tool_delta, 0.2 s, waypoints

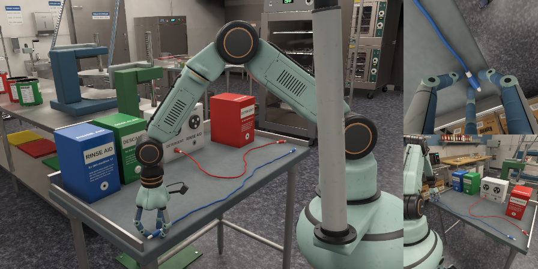R -150 561 805, -1 100 -1, -21 -1 -98, 32, tips 0 -24 146, 21 12 147, -21 12 147. Base. Camera 576, -1 32 95, 100 3 0

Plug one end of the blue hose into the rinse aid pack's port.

R500500503500500500501t500500500i500500500m500500500 B500500500
